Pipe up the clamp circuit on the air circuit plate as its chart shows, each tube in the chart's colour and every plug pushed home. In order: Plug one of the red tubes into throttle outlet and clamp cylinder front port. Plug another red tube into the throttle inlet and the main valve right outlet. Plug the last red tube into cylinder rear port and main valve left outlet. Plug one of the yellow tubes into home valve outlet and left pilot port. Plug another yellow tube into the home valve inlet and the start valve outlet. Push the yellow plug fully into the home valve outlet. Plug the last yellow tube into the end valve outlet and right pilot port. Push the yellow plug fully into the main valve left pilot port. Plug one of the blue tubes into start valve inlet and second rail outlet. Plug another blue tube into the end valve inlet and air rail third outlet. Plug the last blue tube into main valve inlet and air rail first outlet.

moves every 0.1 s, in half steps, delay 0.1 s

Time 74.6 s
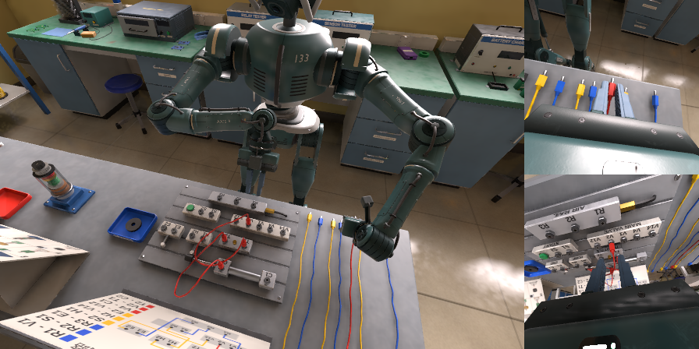C548 R495647362486585449597500474023e430608404 L576666353519571568596502472014e606596369

L497436510469506515500
L497436510470506516500
L496436508470506516500
L496436508469506515500
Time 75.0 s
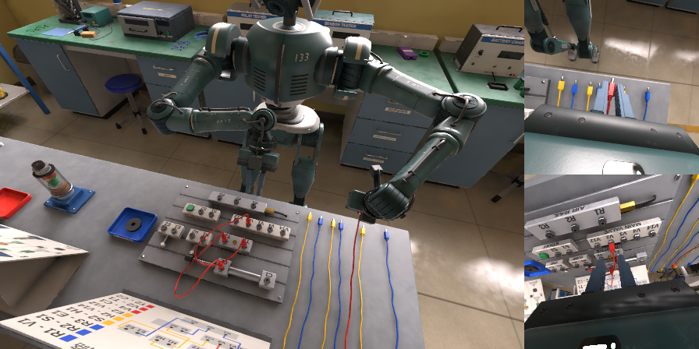C548 R495647362486585449597500474023e430608404 L575652354512587548594505466014e621585377

L496436508469506515500
L496434508469506515500
L496434508467506516500
L494436509467506516500
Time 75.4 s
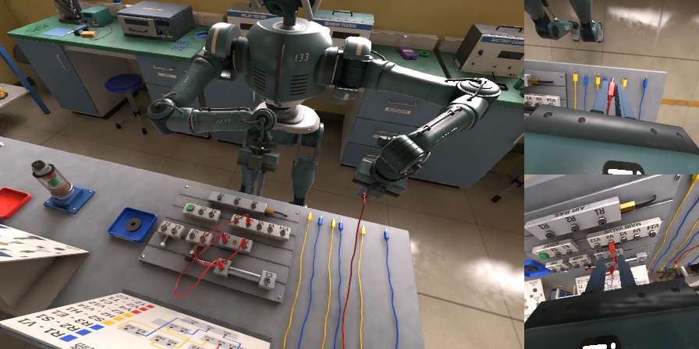C548 R495647362486585449597500474023e430608404 L574637356503597524592507461014e632581387

L494434509469506515500
L496432508469506515500
L496432508469506515500
L496432508469506515500
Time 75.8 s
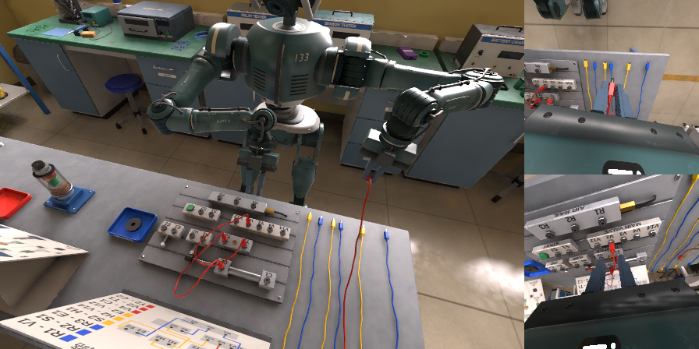C548 R495647362486585449597500474023e430608404 L573622358492600499589507454014e640580397

L493432507469506515500
R503500500500500500533 L493432507467506516500
R512498506500496500500 L493428505467506516500
R528494515498490501500 L497426502469506515500
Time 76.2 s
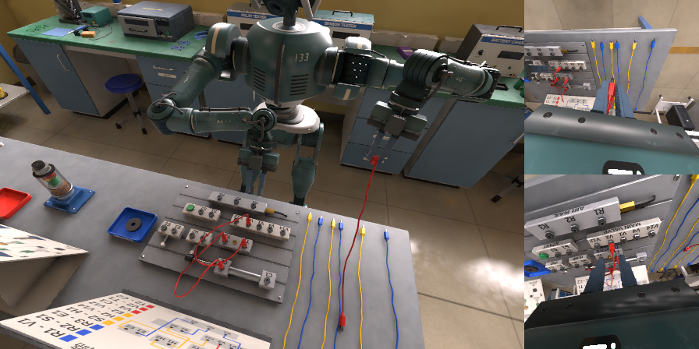C548 R496647362486585449597500474030e430608404 L572606359479595475586505449014e645580406

R550490526497482500500 L496428498470506514500
R570486534494476499500 L498430497475506513500
R582486533494472499500 L498436497480504509500
R588488524494468499500 L498444497484502509500
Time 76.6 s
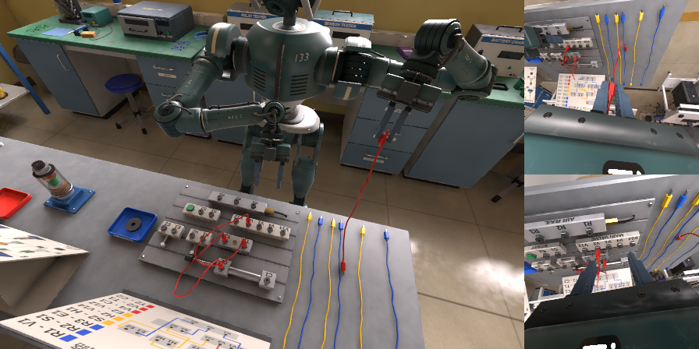C548 R508644368495583445599499489056e436608401 L571590359469585457583502444014e647581411

R592490501494468499500 L498452497487502506500
R591492480494468499500e552484480 L499456498491502504500
R590496468494468499500 L500456497492502503500e496486498
R588500465494468499500 L499456498494502502500
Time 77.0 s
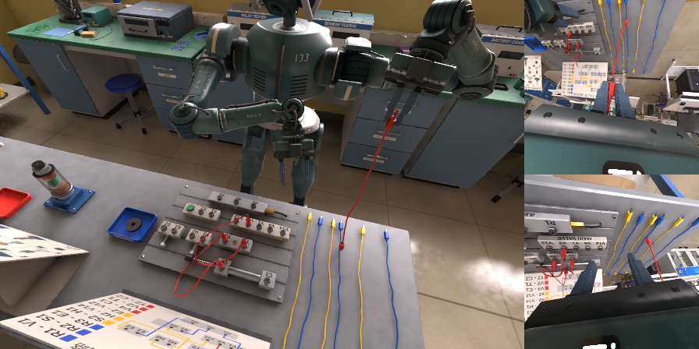C548 R528642367509581442599499514056e448606397 L570579358465579450582501443014e647580410

R585514472494468499500 L500450500495500503500
R581530482494468499500 L500446500497500502500
R570546495494470499500 L500440500
R561554503496474498500 L500440500
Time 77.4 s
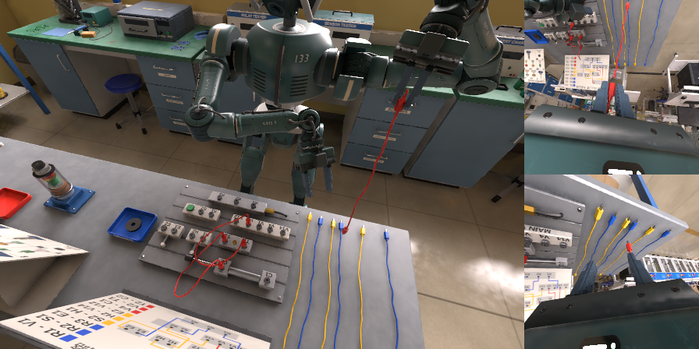C548 R547647362523578442593500537056e459607395 L571568358463577448582500442014e645575408

R545544508496480498500e520514503 L500454500498500501500
R528530505497486500500 L500472500
R513514501 L500486500
hold
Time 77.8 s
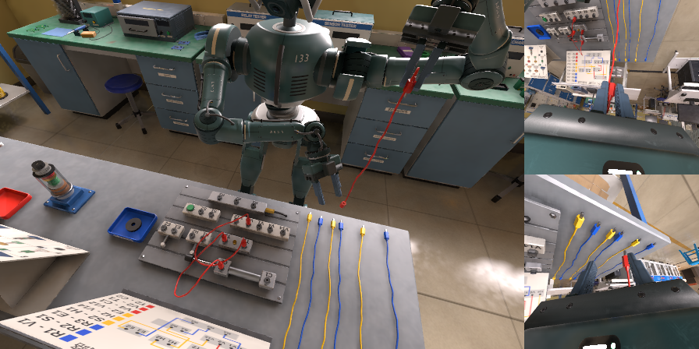C548 R556655363531577444587501549056e464610396 L570559358463576447582500442014e642570405

hold
L500500500
hold
R498500501
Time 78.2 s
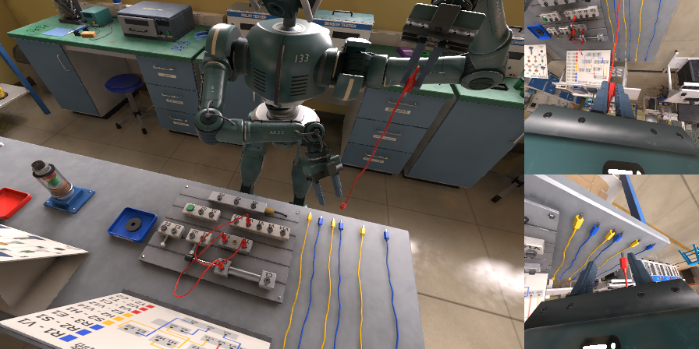C548 R556655363531577444587501549056e464610396 L570558358463576447582500443014e642569405

hold
R498500501
hold
hold
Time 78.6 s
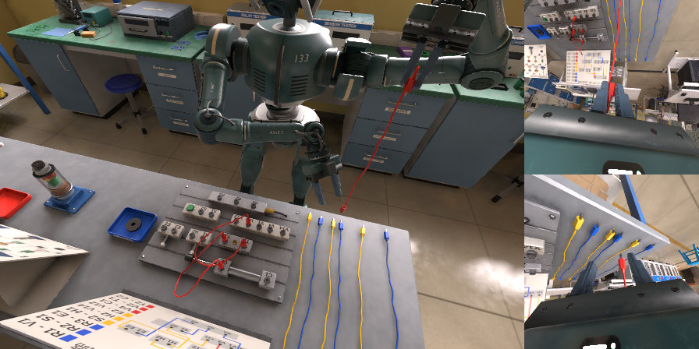C548 R556655363531577444587501549056e464610396 L570559358463576447582500443014e642569405

hold
hold
hold
hold
